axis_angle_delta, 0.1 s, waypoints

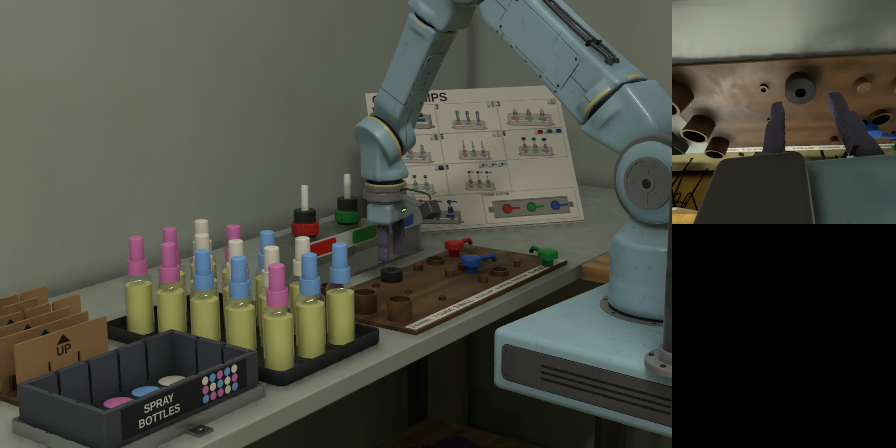R 571 -31 839, 0 0 -100, 26 -97 0, 44. Base. Camera -595 1309 1298, 67 -71 -22, -73 -69 -2

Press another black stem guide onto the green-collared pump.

position: -0.1 0.0 -0.1; rotation: -0.65 -0.28 -0.71 0.4
base: 0.0 0.0 0.0
